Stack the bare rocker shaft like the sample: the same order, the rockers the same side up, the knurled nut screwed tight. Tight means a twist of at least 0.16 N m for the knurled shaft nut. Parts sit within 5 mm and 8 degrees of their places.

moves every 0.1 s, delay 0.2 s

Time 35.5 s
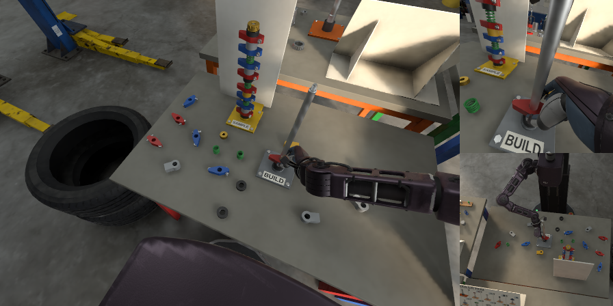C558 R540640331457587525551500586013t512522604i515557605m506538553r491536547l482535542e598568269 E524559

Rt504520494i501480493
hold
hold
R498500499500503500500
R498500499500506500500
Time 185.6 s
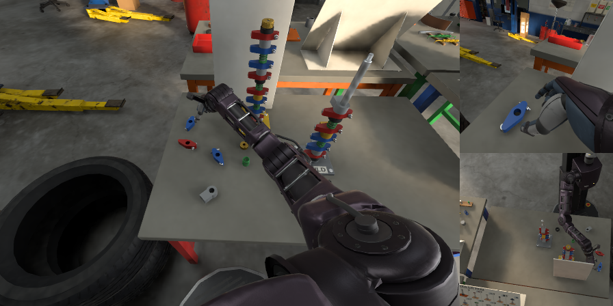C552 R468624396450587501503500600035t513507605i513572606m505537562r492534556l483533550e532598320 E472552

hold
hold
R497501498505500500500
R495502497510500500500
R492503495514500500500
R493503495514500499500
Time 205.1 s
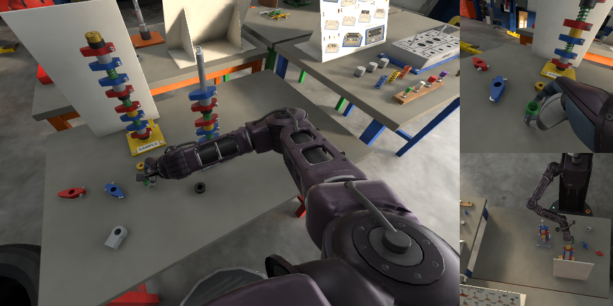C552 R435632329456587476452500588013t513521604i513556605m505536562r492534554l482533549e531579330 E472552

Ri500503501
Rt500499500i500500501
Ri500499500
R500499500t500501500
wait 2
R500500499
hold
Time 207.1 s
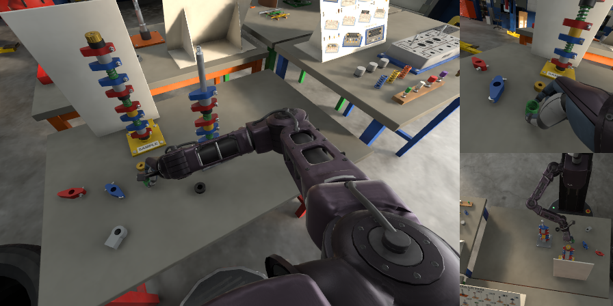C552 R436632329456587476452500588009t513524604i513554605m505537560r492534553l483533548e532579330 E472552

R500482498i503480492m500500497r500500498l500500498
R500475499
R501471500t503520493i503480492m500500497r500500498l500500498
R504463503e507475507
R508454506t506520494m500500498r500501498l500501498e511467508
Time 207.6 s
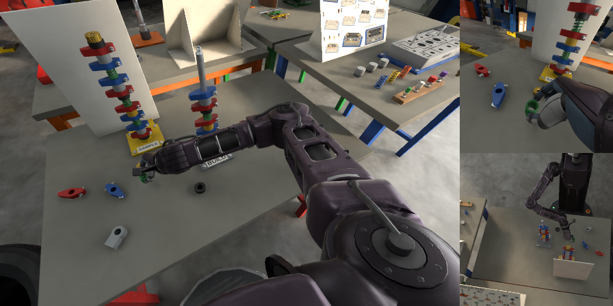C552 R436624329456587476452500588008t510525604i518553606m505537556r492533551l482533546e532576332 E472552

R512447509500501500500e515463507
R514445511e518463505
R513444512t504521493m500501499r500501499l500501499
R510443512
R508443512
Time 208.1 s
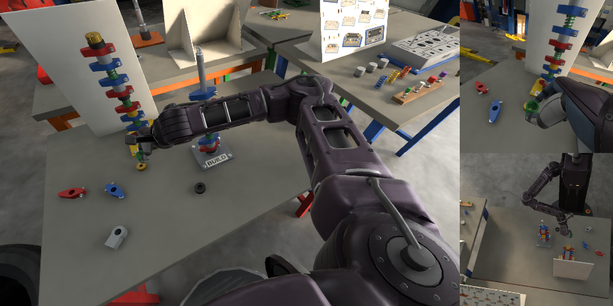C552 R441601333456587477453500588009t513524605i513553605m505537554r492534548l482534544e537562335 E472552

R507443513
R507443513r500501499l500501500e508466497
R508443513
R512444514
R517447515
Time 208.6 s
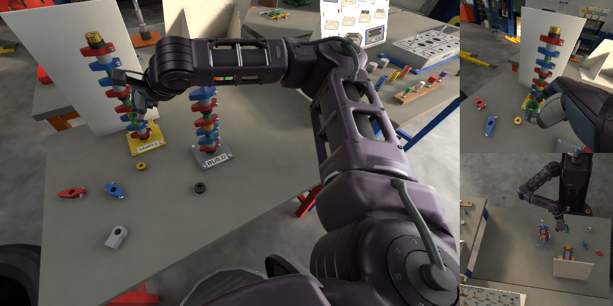C552 R445574340456587477453500588009t514524605i513553605m505538553r492535547l482535543e543546334 E472552

R524451517
R531455519
R538462520
R542468521
R546475521e530497489
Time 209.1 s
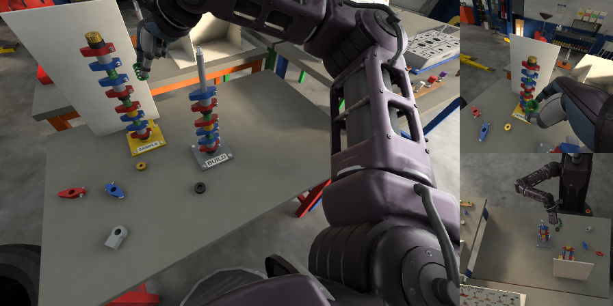C552 R456550348456587476453500588009t514524605i513553605m505538553r492536547l482535543e550535332 E472552

R549480521t501521492e531499488
R546487518
R536494514
R523500509
hold
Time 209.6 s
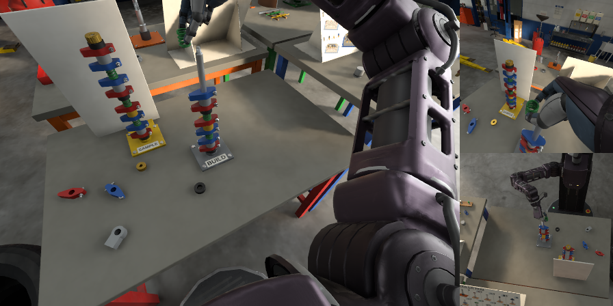C552 R478540358456587477453500588009t513524604i513553605m505538553r492536547l482535543e563534326 E472552

hold
hold
hold
hold
R500502499
R500505499
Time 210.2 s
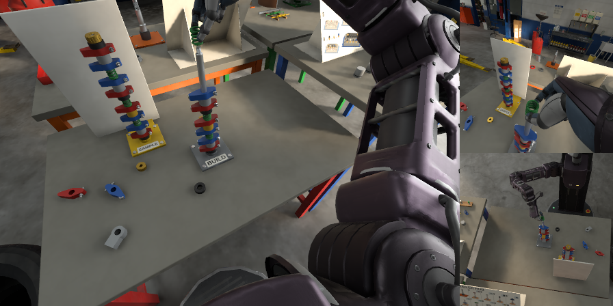C552 R483540360456587477453500588009t513524604i513553605m505538553r492536547l482535543e567536325 E472552

R500508498
R499510498
R499511499
R499513499
R500519499
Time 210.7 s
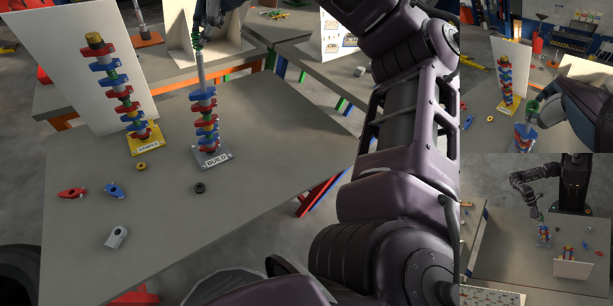C552 R483543360456587477453500588009t513524604i513553605m505538553r492536547l482535543e568537325 E472552

R500526499
R500537499
R499543499
R499540498
R499530498
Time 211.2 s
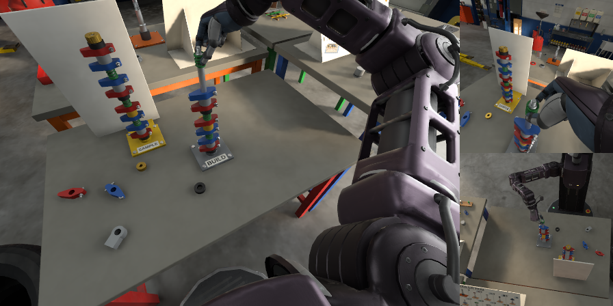C552 R483554360456587477453500588009t513524604i513553605m505538553r492536547l482535543e571542324 E472552

R500518499e505503497
R500509499
R500503499
hold
hold
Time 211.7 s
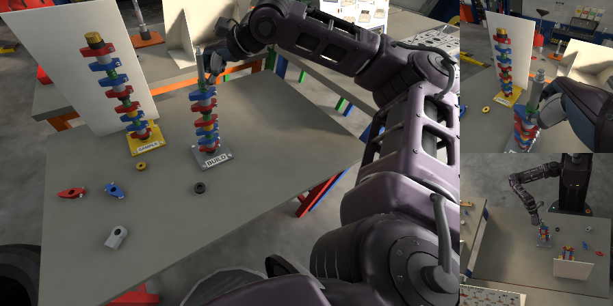C552 R483567360456587477453500588009t513524604i513553605m505538553r492536547l482535543e573546323 E472552

hold
Rt501510497i502490497
R499498499t500501500i500499500
R499497499t500498500i500502500
R500495499t500496500i500504500
R502489500t500490500i500510500m500500502r500500501l500500501
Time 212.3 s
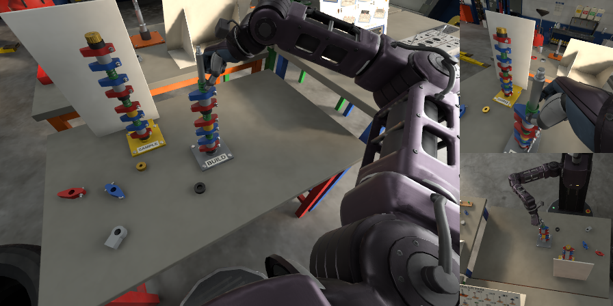C552 R483568360456587477453500588010t512523604i513554605m505538553r492536547l482535543e573546323 E472552

R505483502t500483500i500517500m500499506r500497503l501498504
R512477506t500487500i500514500m500498506r500498505l500499503
R519474508i500508500m500499506r500499503l500498504
R524476503500499500500m500500504r500500502l500500503
R524481492500498500500r500500502
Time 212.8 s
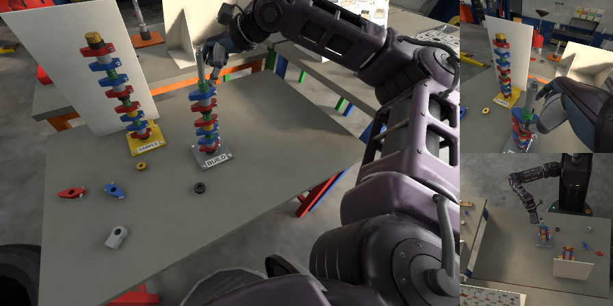C552 R485562361456587477453500588033t512508605i513570606m505536558r492534550l482534546e574545323 E472552

R521484474500497500500l500500501
R517487458500496500500m500500501r500500502l500500501
R506496449500496500500r500500502
R494507447499496499500r500500502l501499501
R479520454499497499500l501499501
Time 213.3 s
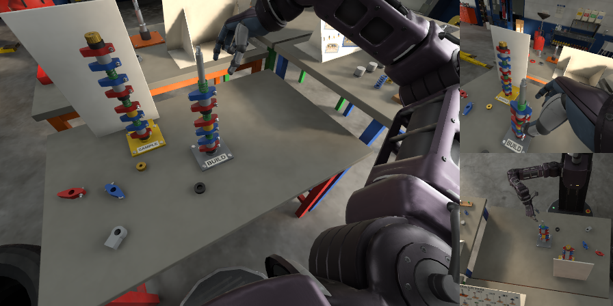C552 R496553355456587475450500587036t512506604i513572606m505536562r492534553l482534549e581544317 E472552

R468529463499497500500
R460535472499497500500e485502514
R458536479500497500500
R457536484500497500500
R457537486
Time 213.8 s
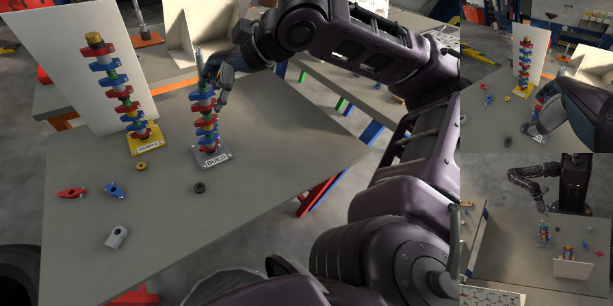C552 R486562335458587473446500584036t512506604i513572606m505536562r492534555l482533550e581545317 E472552

R456537489500498500500
R456537491500498500500
R455537493
R454537494500499501500e456517517
R454537495e453519513
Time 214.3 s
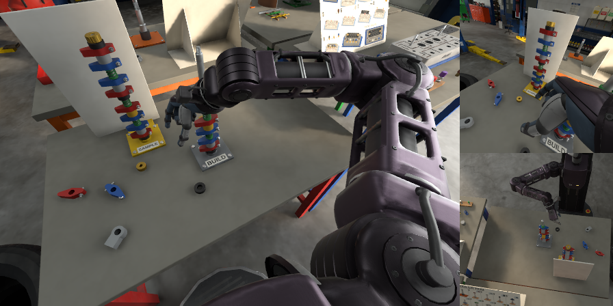C552 R466580328460587471442501582036t512506604i513572606m505536562r492534555l482533550e564550328 E472552

R454535497501499500500
R454535498
R454537499501499500500
R455537500
R455537500
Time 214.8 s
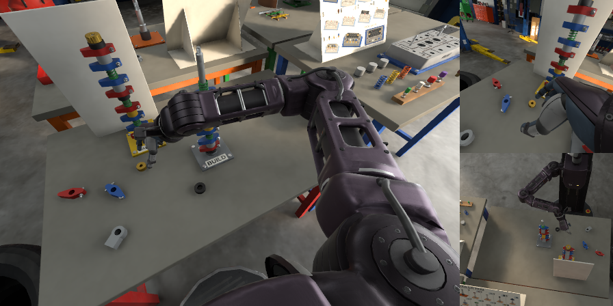C552 R443598326460587470440501580036t512506604i513572606m505536562r492534555l482533550e542560335 E472552

R457539501500499500500e458523493
R459539501e461521491
R469534502501499501500e471518491
R480528501501499501500
R491516501
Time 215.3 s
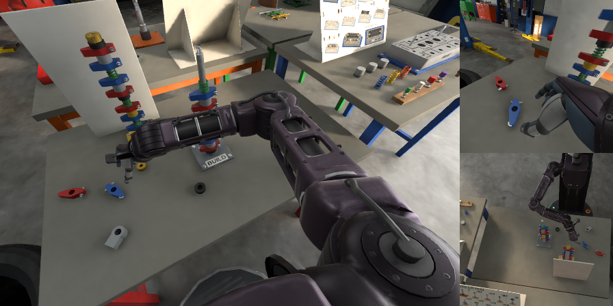C552 R422616326461587468439501579036t512506604i513572606m505536562r492534555l482533550e521571332 E472552

hold
hold
hold
R508505490
R515510480
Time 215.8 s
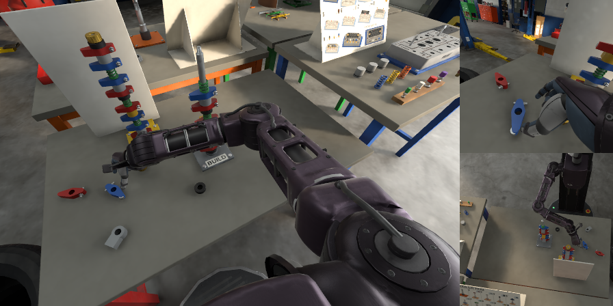C552 R417624327461586468438500578036t512506604i513572606m505536562r492534555l482533550e516575330 E472552

R521514474
R519514475
R513516483
R504516490
R497511489
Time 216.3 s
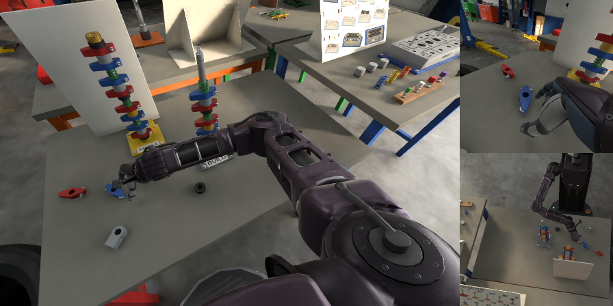C552 R424629319460586469438500578036t512506604i513572606m505536562r492534555l482533550e522581329 E472552

R493505482e490505496
R489500478
R486500478
R482500481
R479500485
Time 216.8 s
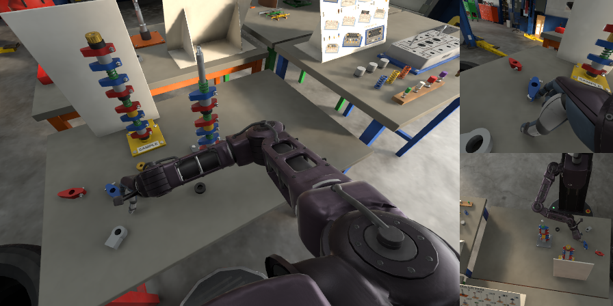C552 R423633312460586469438500578036t512506604i513572606m505536562r492534555l482533550e520586327 E472552

R477500489
R476500493
R475499498e476496494
R475499502
R476499507
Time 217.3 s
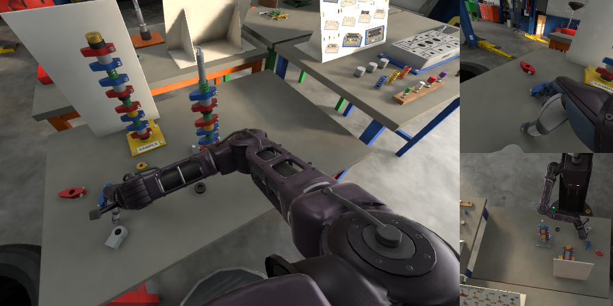C552 R413633305461586469438500578036t512506604i513572606m505536562r492534555l482533550e509588323 E472552

R479499509
R488492507
R497486505
R507483518
R512484535
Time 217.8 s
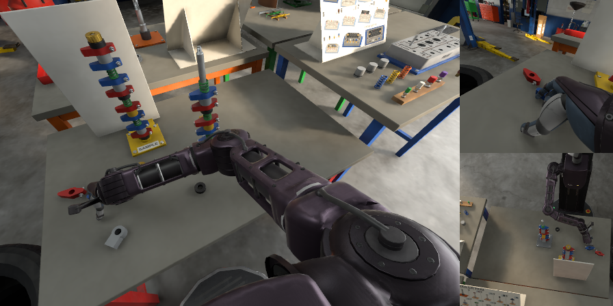C552 R403632308461586468438500578036t512506604i513572606m505536562r492534555l482533550e500585320 E472552

R515485545e518479517
R514486543
R509491528
hold
hold
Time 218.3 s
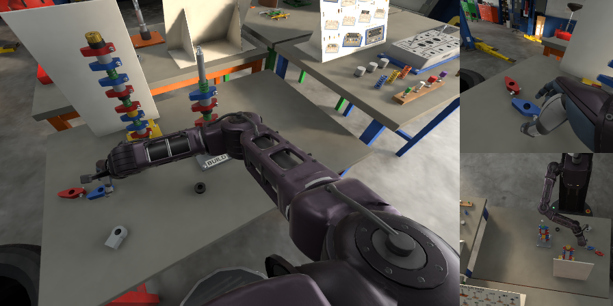C552 R408625323461586469438500578036t512506604i513572606m505536562r492534555l482533550e507577327 E472552

hold
hold
hold
R491505493t500505500i500496500
R482512488501499499500i500491500
R480518487501498499500i500496500
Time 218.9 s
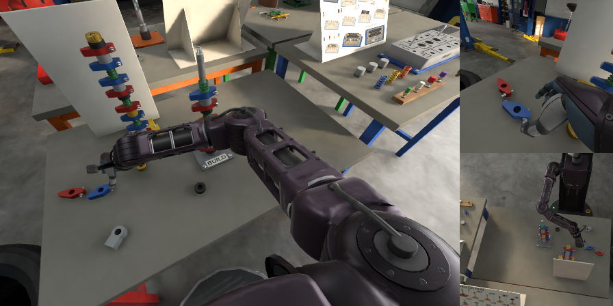C552 R409624326461586469438500578036t512506604i513572606m505536562r492534555l482533550e508576328 E472552

R485520490t500504500i500495500
R492518494500499500500t500504500
R496512496t500504500
R499506498t500504500i500494499
R500502499t500501500i500499500
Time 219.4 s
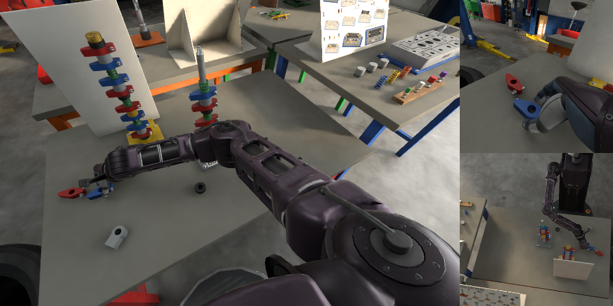C552 R402633322462587468436500577025t512513604i513564606m505536562r492534555l482533550e500581323 E472552

Ri500501500
hold
hold
Rt500505500i500494500
Ri500494500
Rt500505500i500494500
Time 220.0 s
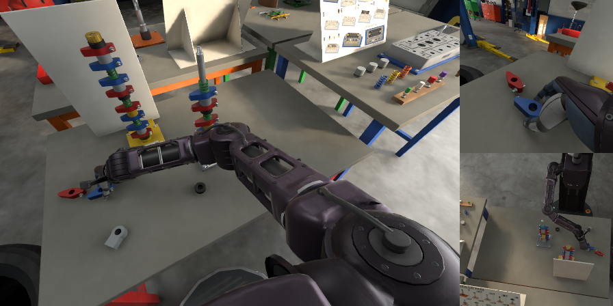C552 R402634322462587468436500577023t512515604i513564606m505536562r492534555l482533550e500582322 E472552

Rt500504500i500494500
Rt500504500i500494500
Rt500503500i500495499
Rt501511497i502488496m500500498r500500499l500500499
Rt502519494i503481493m500500497r500500497l500500498
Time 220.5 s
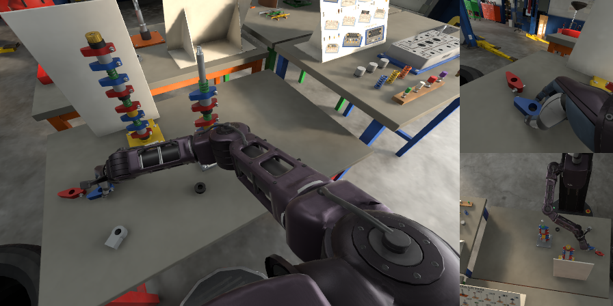C552 R402634322462587468436500577015t513520605i512557606m505536562r492534555l482533550e500582322 E472552

R500498499t502522493i503480492
R500494500500499501500t502522493i503479493m500500497l501500498
R500487500m500500497r500500498l501500498
R500481500r500500498e501487506
R501475499i504479492m500500497r500500498l500500498
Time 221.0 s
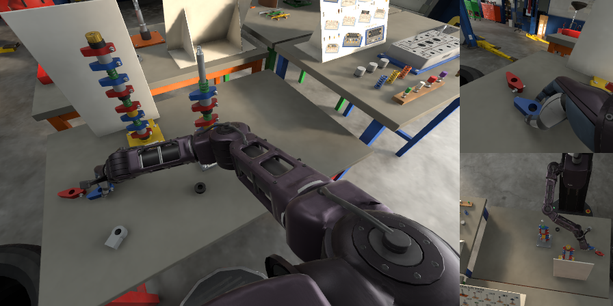C552 R402633322462587468436500577013t513521604i512555605m506536559r492533552l482533548e500582322 E472552

R504471500500501500500
R510465503m500500497r500500498l500500498
R518458508500502500500
R526454512e526471518
R531454513500501499500m500501499r499501499l500501499
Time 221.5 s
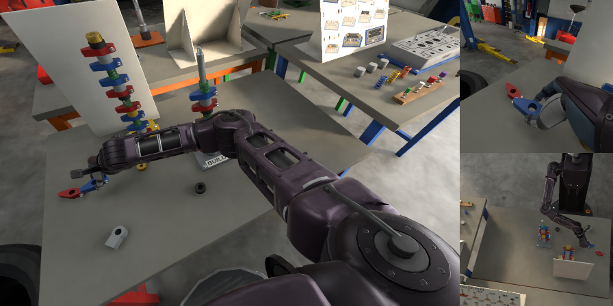C552 R403621323461586468436500577013t512521604i514555606m506537555r492533550l482533545e503575326 E472552

R534455514500501499500
R535455514
R535455514500501500500
R534455514500502500500t503521493r500501499l500501499e536471507
R533455513
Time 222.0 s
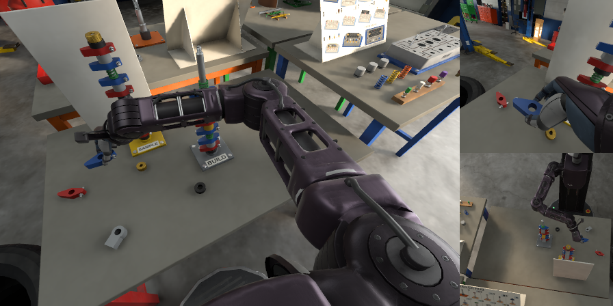C552 R418599329461587469438500579013t512521604i514555606m506537553r492534548l482534544e518562333 E472552

R532453513500502500500
R532452512500503499500
R531452512500503499500
R531452511500503500500
R531451512500503500500t504521493r500501499
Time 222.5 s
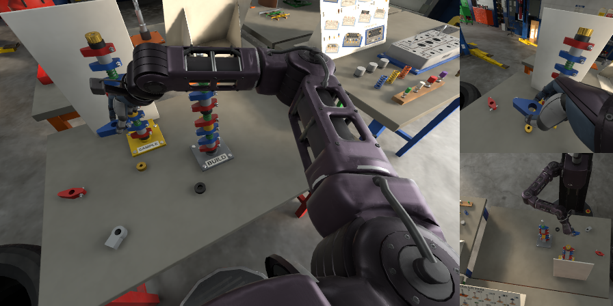C552 R434577337459587471441499581013t512521604i514555606m506537553r492535547l482535543e533549335 E472552

R532452512500504500500e525475493
R531453512
R533454513500503500500
R535456514500503500500
R539462517500504499500e526482489
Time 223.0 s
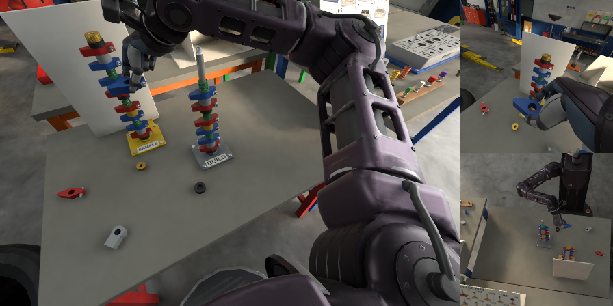C552 R449554343458587473446499584013t513521604i514555606m506537553r492536547l482535543e546538333 E472552

R543469520500503499500e529484487
R546480523500502500500e533488485
R547492525500502500500e534500486
R542503523
R531512518500502499500
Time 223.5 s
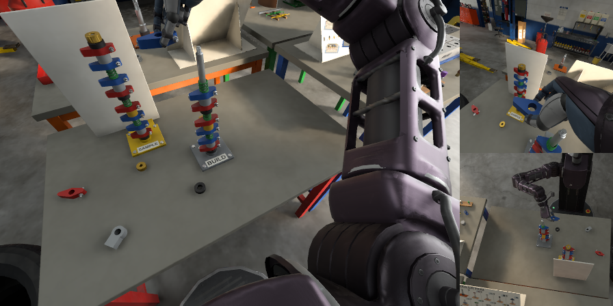C552 R469538352457587475450500587013t513521604i514555606m506537553r492536547l482535543e559531327 E472552

R517513510
R507507504
hold
hold
hold
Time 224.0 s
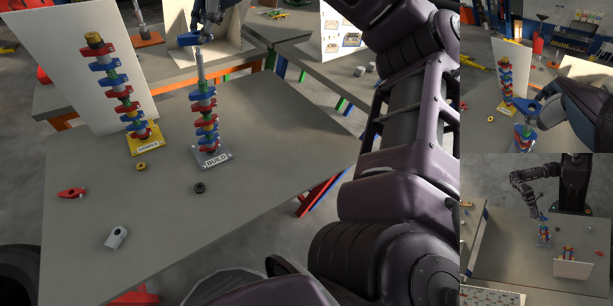C552 R483541360456587476452500588013t513521604i514555606m506537553r492536547l482535543e568534324 E472552

R499503499500501500500
R498507499500502500500t504521493
R498510499
R499510499
R500511499
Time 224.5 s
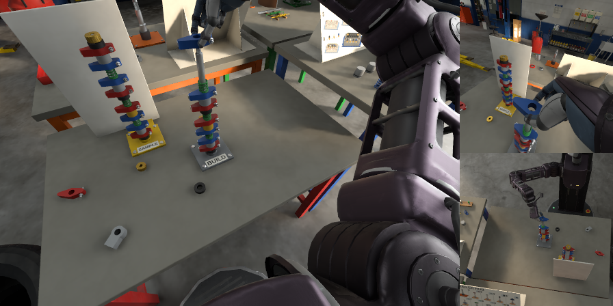C552 R482543360456587477454500589013t514521604i514555606m506537553r492536547l482535543e568535324 E472552

R500512499
R499515499
R499518499
R499524498
R499528498
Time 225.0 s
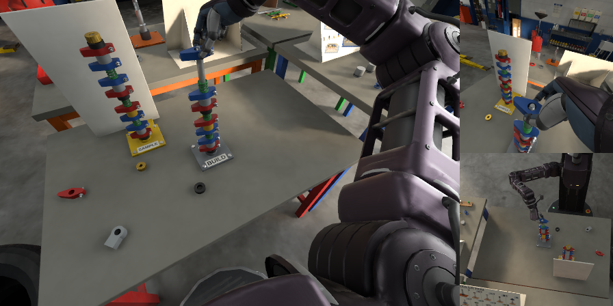C552 R482549361456587477454500589013t515521604i514555606m506537553r492536547l482535543e570538324 E472552

R499527498
R499520499t501521493
R499512499
R499507499
R499503499
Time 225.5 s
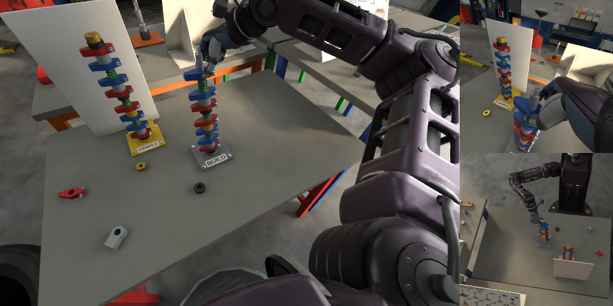C552 R482561360456587477454500589013t515521604i514555606m506537553r492536547l482535543e572543323 E472552

hold
hold
Rt501516496i501484495
R499498499t500505499i500494499
R499497499t500499500i500501500
R500495499t500497500i501503500
